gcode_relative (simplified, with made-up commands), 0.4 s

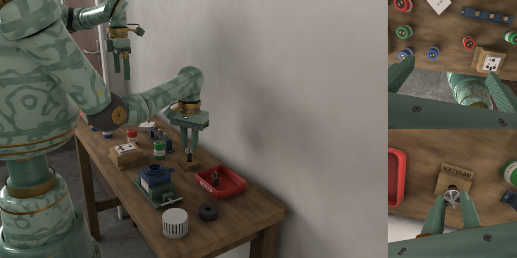R 453 -77 66, 0 0 -100, -56 83 0, 23. L 333 208 255, 1 0 -100, 0 -100 0, 110. Camera 47 -898 510, 42 82 -39, 89 -46 0

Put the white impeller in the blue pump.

T1 G91 G1 X-26.3 Y-17.8 Z60.2 A-0.4 B0.2 C7.8 S18.1
